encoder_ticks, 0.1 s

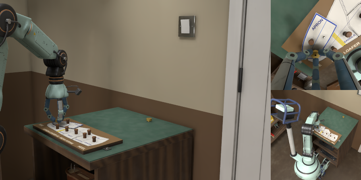R joints -25 -9 118 -7 59 -167, 330 134 42, 0 0 -100, -97 -26 0, 19, tips 0 -18 147, 14 8 146, -15 8 147. Torso joints 51. Base. Camera -320 -1043 414, 67 72 -19, 73 -68 0
1761,1943,3390,1968,2719,153,19,0,-18,147,14,8,146,-15,8,147,51,0,0,2048

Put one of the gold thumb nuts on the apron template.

1762,1946,3393,1968,2714,153,4,0,-9,143,4,1,141,-4,1,141,51,0,0,2048
